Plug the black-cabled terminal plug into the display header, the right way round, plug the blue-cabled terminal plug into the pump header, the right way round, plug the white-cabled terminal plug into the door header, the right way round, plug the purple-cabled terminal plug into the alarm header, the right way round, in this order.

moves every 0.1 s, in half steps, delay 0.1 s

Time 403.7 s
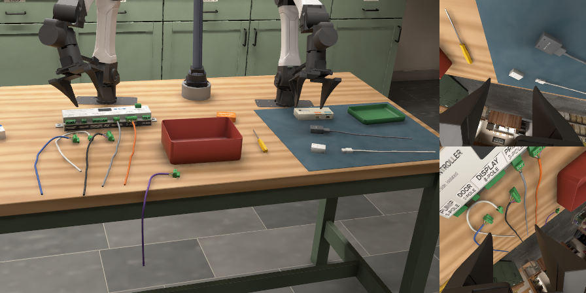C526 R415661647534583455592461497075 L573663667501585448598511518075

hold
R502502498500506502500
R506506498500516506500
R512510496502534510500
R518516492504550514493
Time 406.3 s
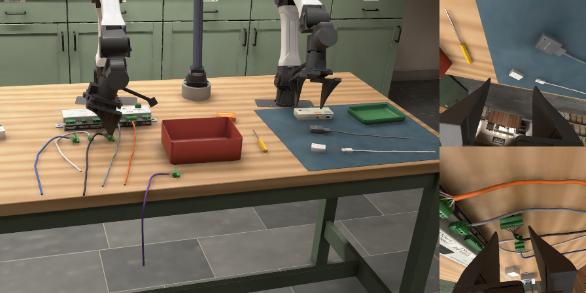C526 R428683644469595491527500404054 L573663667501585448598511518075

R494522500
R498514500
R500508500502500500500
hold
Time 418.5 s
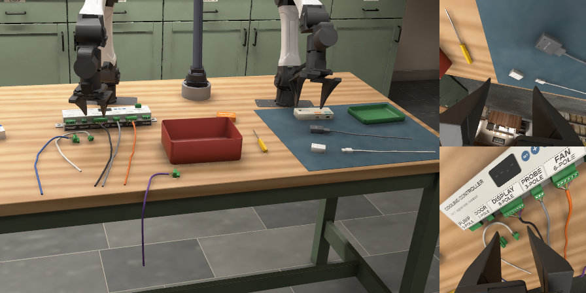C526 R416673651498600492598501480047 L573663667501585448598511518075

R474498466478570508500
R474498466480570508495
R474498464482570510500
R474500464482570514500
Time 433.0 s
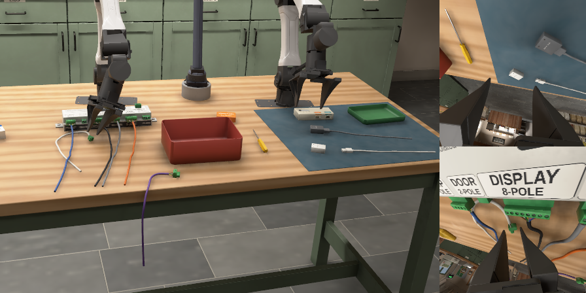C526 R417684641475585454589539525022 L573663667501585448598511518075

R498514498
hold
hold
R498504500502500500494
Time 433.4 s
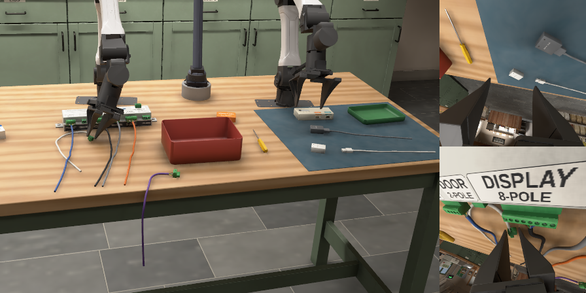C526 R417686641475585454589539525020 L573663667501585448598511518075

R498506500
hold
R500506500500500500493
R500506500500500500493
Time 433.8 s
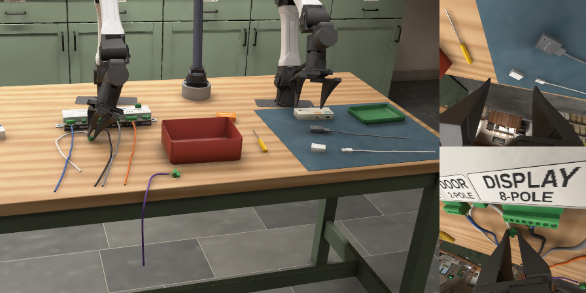C526 R417686641475585454589539525014 L573663667501585448598511518075

R498506502502500500493
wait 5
R500492498500500500500 L478494492504500510500
R502476498498500498500 L450488483508500522500
R508460498498496498500 L414480469515498538500
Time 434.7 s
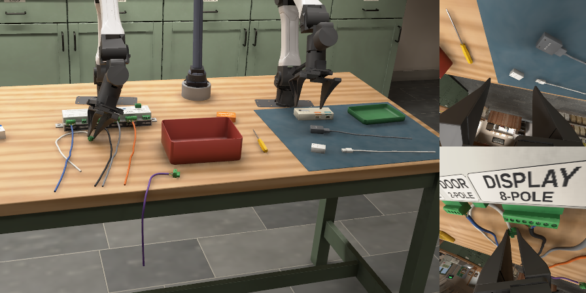C526 R417685641475585454589539525014 L570662666497586449597515519075

R518450500496492496500 L385472464521496548491
R536448508492484490500 L363464464531492556500
R556450519488476482500 L354460470539492557481
R578450527482464474500 L348460478547490555500
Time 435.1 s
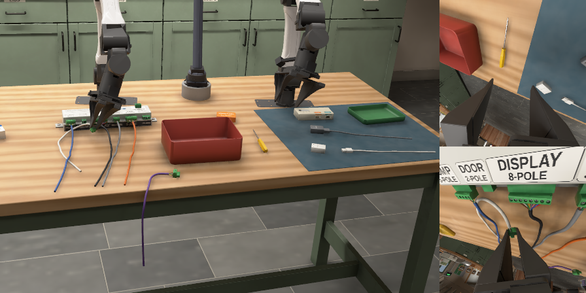C526 R422676642483585449588536530014 L547656659469587462586542527055

R590454535478456468500 L344460484553490551485
R595458545478452468500 L346460494561490545500
R593460553478450468500 L346458500567490541488
R591458559476448468500 L348462508572490533500
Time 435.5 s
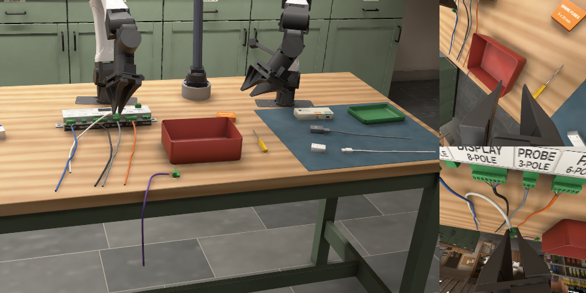C526 R440667649517576437582524551014 L516648656441580491566555551027

R585458565476448468500 L350466514576490527497
R579458569478448470500 L358476520576492521500
R569462569480452472500 L372488524568494515500
R551472555484462478500 L398506525548498509500
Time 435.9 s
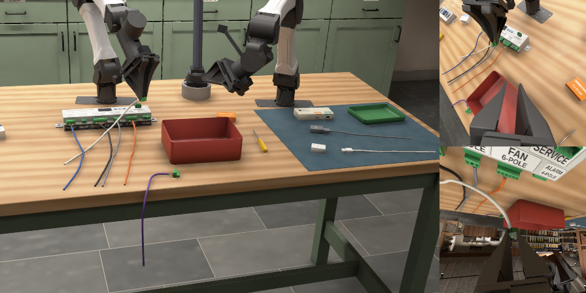C526 R456658662554558439564518575014 L488642659427564523553533578022

R533482540490472484500 L424518523528500504500
R516492522 L452518517
R508496510498494496500 L472514512
L486510508
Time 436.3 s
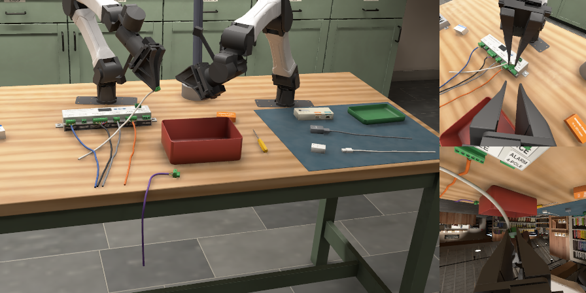C526 R461655669568550446554517583014 L474644662425558533552521583022

L496506504500498500500
hold
hold
L492502504500500498500
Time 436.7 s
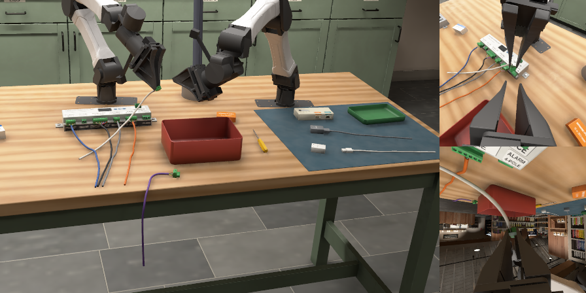C526 R462655669568549446554517583014 L473645663425558532551520583022

L488508506500500496494
L478514508502498492500
L472522510504496490497
L470524510504498490500
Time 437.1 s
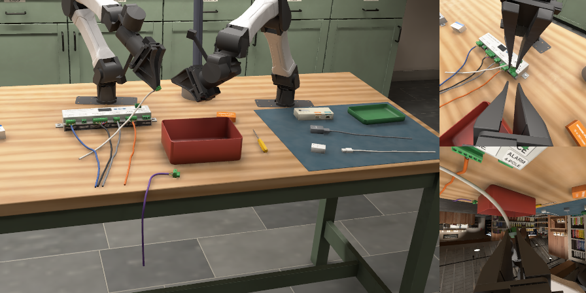C526 R462655669568549446554517583014 L470647664427560532551517584013

L474524510502498492500
L482520506
L488516502
hold
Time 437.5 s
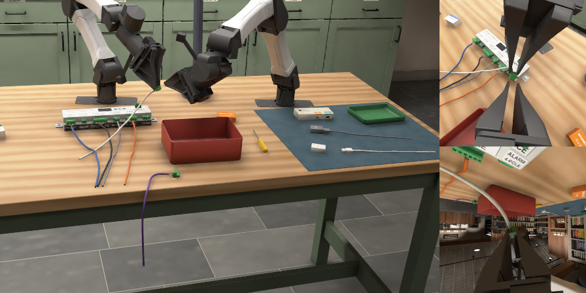C526 R462655669568549446554517583014 L466650666429562532551515585013

hold
L498506502502500498500
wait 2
L494506504502500500500
L488508508
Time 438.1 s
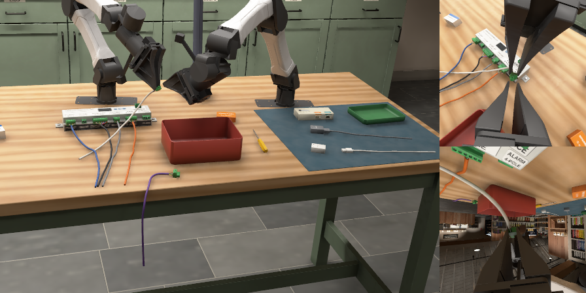C526 R462655669568549446553517583014 L465650666428562532551514585013

L480512510502500502500
L478516510504500502500
L480520508
L488522504502498500496
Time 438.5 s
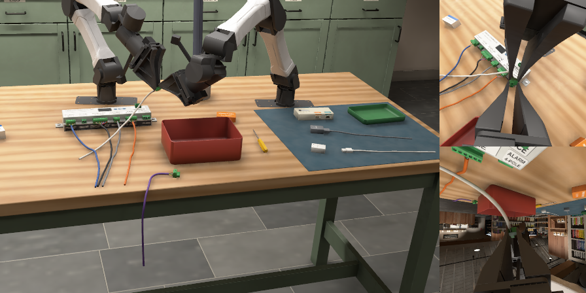C526 R462655669568549446553517583014 L461652668428561533550514585013

L492520502
L496516502500500498500
R502498500498498498500
L498510502500500498492
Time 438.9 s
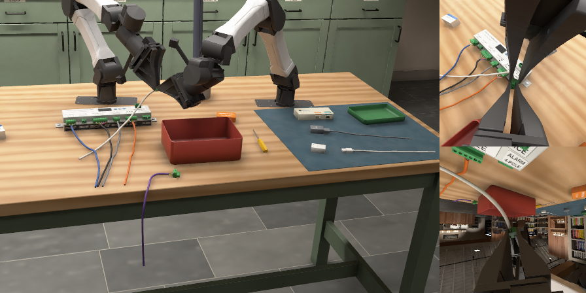C526 R461655669568550446554517583014 L461654668427561532550514586008

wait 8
L498508502
R504496502498498498510
R504496502498498498506
hold
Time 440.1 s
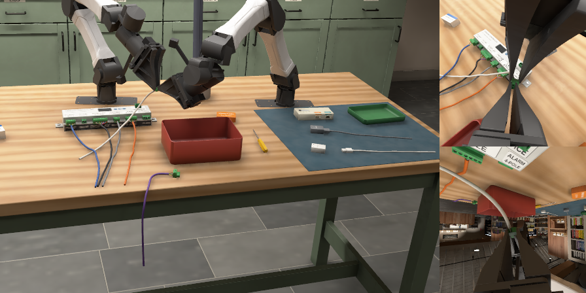C526 R461655669568549446553517583024 L461654668427561532550514586006

hold
R502498500498498498506
R498494500498500500500
R492490504
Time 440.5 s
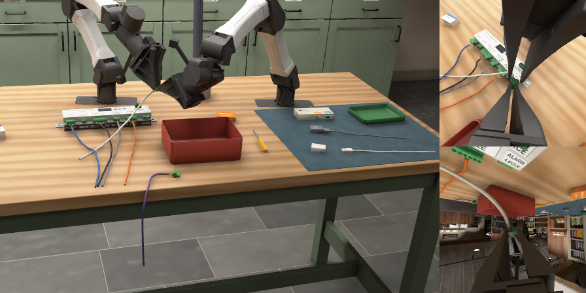C526 R461655669569549446553517583026 L461654668427561532550514586006

R480482510500502500500
R474476518 L500508504500502498500
R470474518508504500500 L502506510490508496500
R472480516518506500500 L506506518474516494500
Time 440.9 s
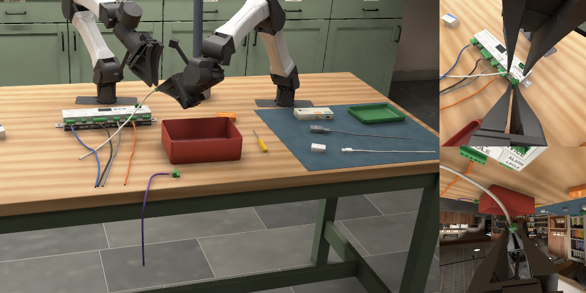C526 R457652672568550446554517582026 L461654668428561533551514585006

R476482508528510500500 L516516530454530491500
R480484502534514498500 L527526542438544487500
R486488496538516497500 L533532546426556485500
R486488494542518497500 L537534539420562485500
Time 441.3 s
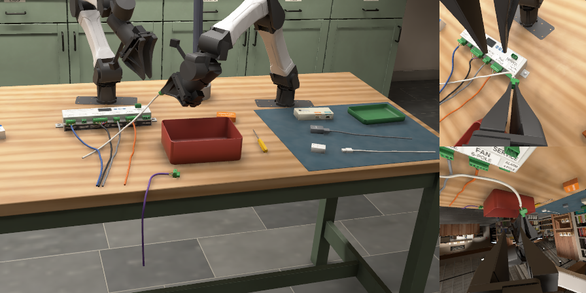C526 R453649673564560451560500580026 L465660674440576525570535562006

R488486494542518497500 L540534529420568483500
R490484492542520495500 L542532521422570479500
R492488492544520495500 L540528509426572475500
R492488490544522495500 L536522502428572471500
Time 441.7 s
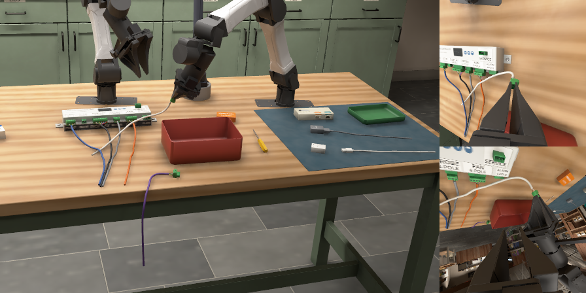C526 R451646671560571462570478568026 L472667680458591502591542500006

R492484490542524495500 L532516490430574467500
R494484490542524493500 L526508484433572463500
R498486490542524493500 L518504474435574459500
R500490490542524493500 L510500470437572455500
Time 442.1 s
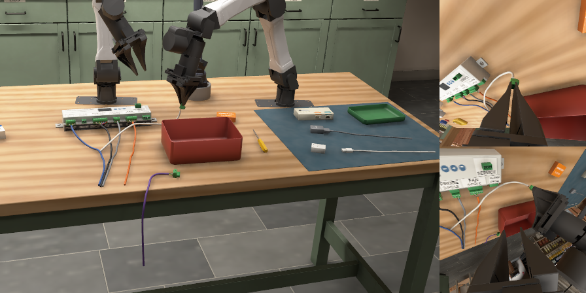C526 R449644669557578475578458547026 L478670677476594475581505442006

R502492488542526493500 L498488466437572451500
R504494486544528493500 L484478464439570447500
R508496486542528493500 L474472466441566441500
R510500488542528491500 L464466471441562437500
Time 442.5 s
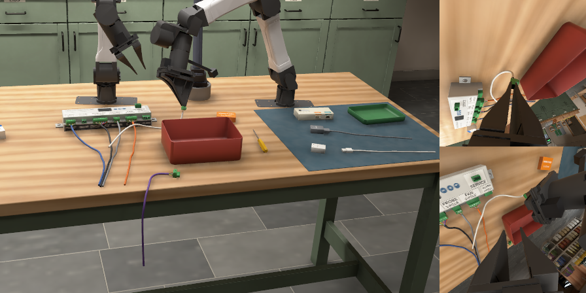C526 R450643667557581488582445518026 L478667670488583445538453420006

R514504488542528491500 L452458479443558433500
R516510488542528491500 L444452485445552429500
R520518492536522494500 L436448495445546429500
R522522496526516494500 L438450505449538433500
